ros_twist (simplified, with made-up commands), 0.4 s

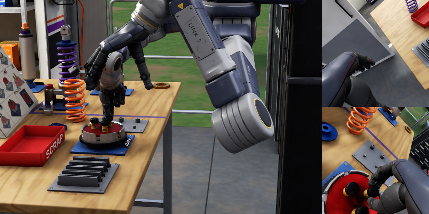R 464 -135 88, 0 -1 -100, 15 -99 1, 22, tips 12 29 124, 25 64 126, 7 67 125, -10 42 56, -22 41 51. L 305 369 328, 0 0 -100, -100 0 0, 96, tips 15 12 123, 21 -106 124, 4 -106 125, -13 -107 122, -28 -104 102. Base. Camera 61 1433 603, 14 -95 -29, -99 -15 -1

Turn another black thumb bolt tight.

right_twist: {linear: {x: 0.000, y: -0.003, z: 0.000}, angular: {x: -0.01, y: 0.00, z: 1.49}}
right_gripper: {position: 0.030}
right_thumb: {thumb_x: 0.003, thumb_y: -0.009, thumb_z: 0.002}
right_index: {index_x: -0.002, index_y: 0.012, index_z: 0.002}
right_middle: {middle_x: -0.003, middle_y: -0.001, middle_z: 0.001}
right_ring: {ring_x: 0.000, ring_y: -0.002, ring_z: 0.016}
right_little: {little_x: -0.001, little_y: -0.004, little_z: 0.010}
left_twist: {linear: {x: 0.000, y: 0.000, z: 0.000}, angular: {x: 0.00, y: 0.00, z: 0.00}}
left_gripper: {position: 0.096}
left_thumb: {thumb_x: 0.000, thumb_y: 0.000, thumb_z: 0.000}
left_index: {index_x: 0.000, index_y: 0.000, index_z: 0.000}
left_middle: {middle_x: 0.000, middle_y: 0.000, middle_z: 0.000}
left_ring: {ring_x: 0.000, ring_y: 0.000, ring_z: 0.000}
left_little: {little_x: 0.000, little_y: 0.000, little_z: 0.000}
cmd_vel: {linear: {x: 0.000, y: 0.000}, angular: {z: 0.000}}
